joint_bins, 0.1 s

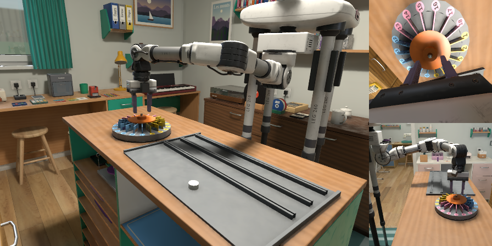R joints -1 103 91 86 78 89 26, 663 -385 105, 1 -1 -100, -94 34 -1, 50. Torso joints 625. Base. Camera 1288 346 336, -74 -60 -29, -63 77 2

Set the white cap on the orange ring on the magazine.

118 129 126 133 127 129 133 116 128 128 128 128
